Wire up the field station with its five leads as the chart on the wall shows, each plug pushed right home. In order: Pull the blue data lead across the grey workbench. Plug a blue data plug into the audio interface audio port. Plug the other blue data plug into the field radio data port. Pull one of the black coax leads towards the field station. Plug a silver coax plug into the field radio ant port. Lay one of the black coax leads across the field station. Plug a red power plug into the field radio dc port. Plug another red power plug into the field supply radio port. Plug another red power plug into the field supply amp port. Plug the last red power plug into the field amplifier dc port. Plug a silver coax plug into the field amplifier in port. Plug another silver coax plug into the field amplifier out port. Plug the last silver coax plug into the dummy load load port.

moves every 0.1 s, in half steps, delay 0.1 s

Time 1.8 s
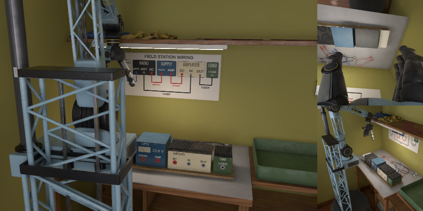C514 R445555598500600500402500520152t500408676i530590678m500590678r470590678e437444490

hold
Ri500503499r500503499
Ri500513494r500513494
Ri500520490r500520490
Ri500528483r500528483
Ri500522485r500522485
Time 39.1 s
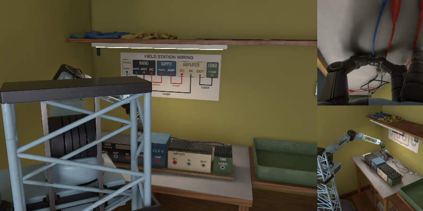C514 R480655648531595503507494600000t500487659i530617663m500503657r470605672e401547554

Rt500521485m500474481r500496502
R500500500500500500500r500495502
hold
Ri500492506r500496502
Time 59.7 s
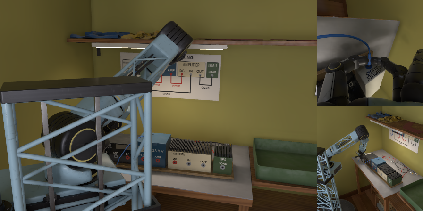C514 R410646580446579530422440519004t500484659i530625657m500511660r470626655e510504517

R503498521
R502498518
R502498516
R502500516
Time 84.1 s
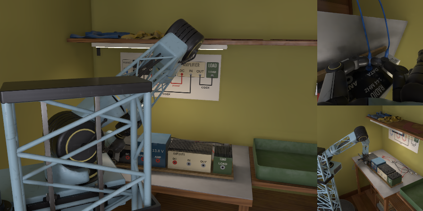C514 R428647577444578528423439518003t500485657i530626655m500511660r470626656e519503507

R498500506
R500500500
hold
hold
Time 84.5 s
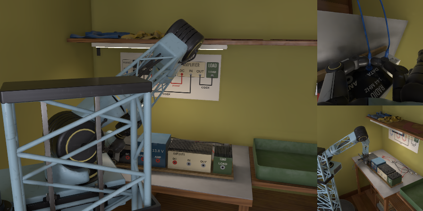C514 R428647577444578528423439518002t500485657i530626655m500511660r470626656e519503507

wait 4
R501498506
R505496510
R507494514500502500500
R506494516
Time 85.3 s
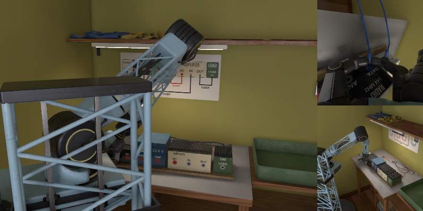C514 R428647578444578528423439518002t500485657i530626655m500511660r470626656e519503507

R507494514500500500500
R508494517500500500500
R507496519
R507496519
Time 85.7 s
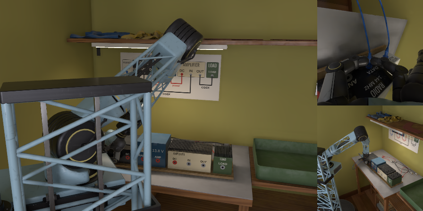C514 R429647578444578526423439519002t500485658i530626655m500510660r470626656e518502508

Rt500516489
R505498515
R506498513
hold
hold
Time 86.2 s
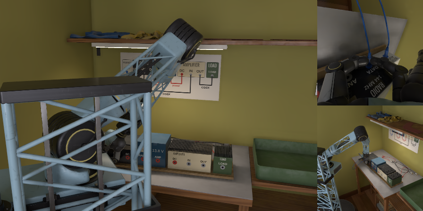C514 R429647579444578527423439519003t500484658i530626655m500510660r470626656e518502508

R506498513
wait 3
R502498501t500510494m500481488
Rt500502499m500496498
R503496502t500499500m500500499
Rm500501500
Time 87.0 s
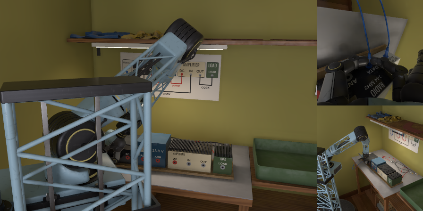C514 R429646578444578527423439519003t500484658i530626655m500510660r470626656e518502507

Rt500499500
Rt500499500m500501500
Rt500495500m500505500
Rt500491500i500499501m500511500r500499501
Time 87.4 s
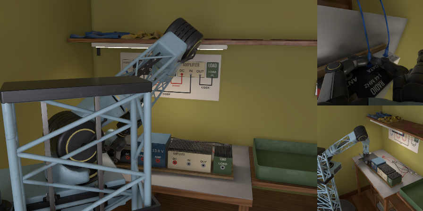C514 R429646579444578527423439519005t500483658i530626655m500511660r470626656e518502507

Rt500489500m500512500
Rt500494500m500508500
Rt500498500i500499501
Rt500501500
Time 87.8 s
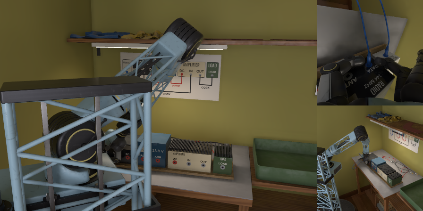C514 R429646579444578527423439519026t500473658i530625656m500523660r470625656e518502507

R498500499500502500500
R498502496508508498500
R496502495517512497500
R495500492522514495500
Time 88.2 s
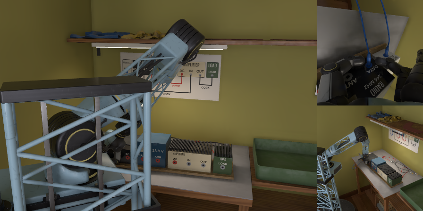C514 R429646578447577535423439519026t500474658i530625657m500523660r470625656e522505505

R495500492520516494500
R497500493514510497500
hold
hold
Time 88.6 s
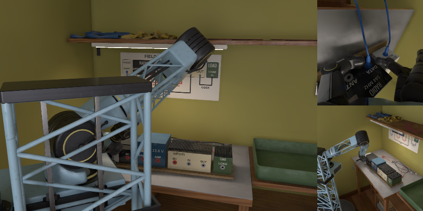C514 R428646578452575546423439518026t500474658i530625657m500523660r470625656e528511503

hold
Rt500502500m500498500
Rt500505500m500495500
Rm500495500
Rt500504500m500495500
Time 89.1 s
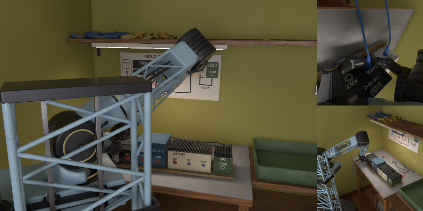C514 R428646578451574546423439518021t500477658i530625657m500521660r470625656e529511502

Rt500503500m500495500
Rt500503500m500495500
Rt500503500m500495500
Rt500499500m500495500
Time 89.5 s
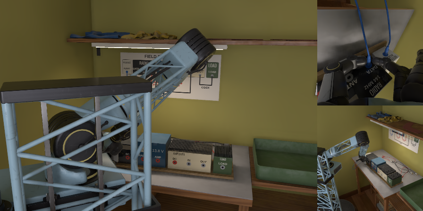C514 R428646578451574546423439518011t500480658i530625657m500515660r470625656e529511502

Rm500495500
Rm500495500
Rt500501499m500499499
Rt500510495i500496503m500487492r500496504
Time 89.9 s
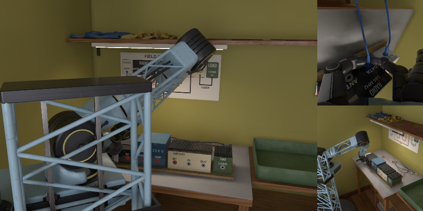C514 R428646578451574546423439518008t500479658i530625657m500510661r470625656e529511502

Rt500518490i500494505m500476482r500493506
Rt500517490i500492506r500493506
Rt500518490i500492506m500475482r500492506
Rt500515492i500492506m500478486r500492506
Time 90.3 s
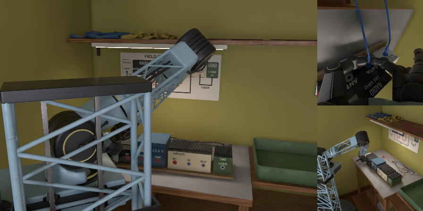C514 R428646578451574546423439518004t500482657i530618662m500509660r470619662e529511502

Rt500511494i500492505m500483489r500492506
Ri500492505r500492505
Ri500492505r500492505
Ri500493504r500492505
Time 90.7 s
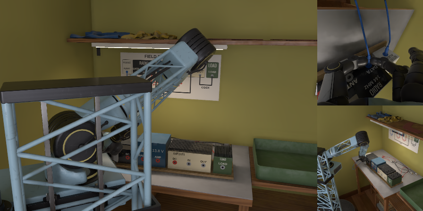C514 R428646578451574546423439518004t500482658i530608668m500510660r470609669e529511502

Ri500494504r500492505
Ri500494504r500492504
hold
Rt500511494i500493504
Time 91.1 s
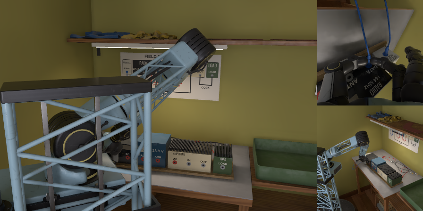C514 R428646578451574546423439518004t500482658i530600674m500510660r470598675e529511502

Ri500494503r500497501
hold
hold
Ri500517491r500516491
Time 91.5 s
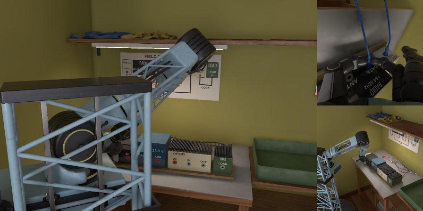C514 R428646578451574546423439518004t500482658i530595676m500510660r470595676e529511502

Ri500522487r500522487
Ri500521486r500521486
Ri500518486r500517487
Rr500512490
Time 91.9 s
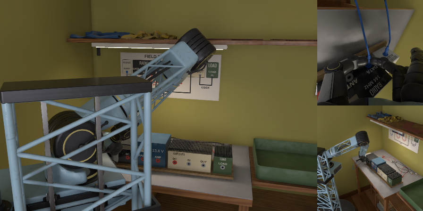C514 R428646578451574546423439518004t500482658i530616664m500510660r470616663e529511502

Rr500508494
hold
hold
hold
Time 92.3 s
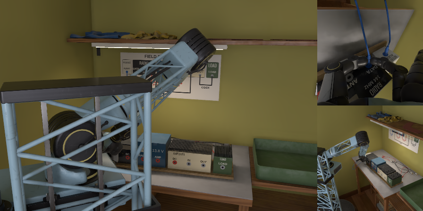C514 R428646578451574546423439518004t500482658i530626656m500510660r470627655e529511502

R499500502496498499500
R502498501492494502500
R502498501492492502500
R502498501492494502500
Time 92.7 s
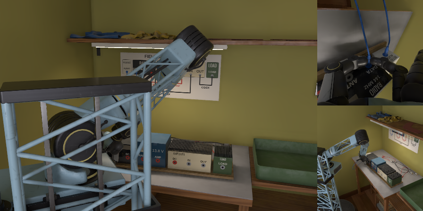C514 R428646577450576542423439518004t500482658i530626656m500510660r470626655e527508503

hold
hold
hold
hold
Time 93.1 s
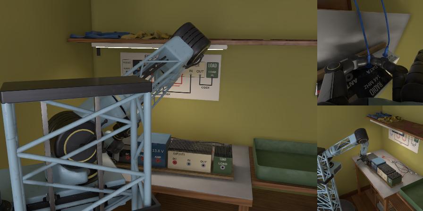C514 R428646577449577538423439519004t500482658i530626656m500510660r470626655e524506504

R501498506
R503498514
R504498519
R506498520
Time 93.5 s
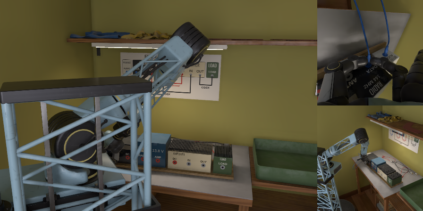C514 R428646578448577538423439519004t500482658i530626656m500509660r470626655e524506504

R506498516
R505498515
hold
R503500509
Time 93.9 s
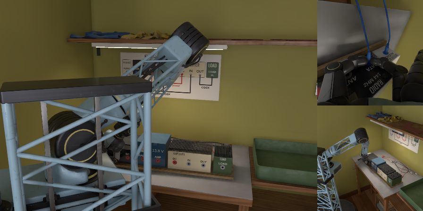C514 R429646580448577538423439519004t500482658i530626656m500509660r470626655e523505505

R502500508
R503498509
R502498511
R502500511
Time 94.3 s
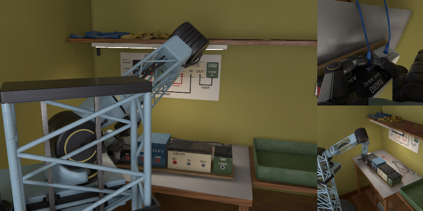C514 R429646581448577538423439519004t500482658i530626656m500509660r470626655e523505505

R503500509
R503500509
R502500508
hold
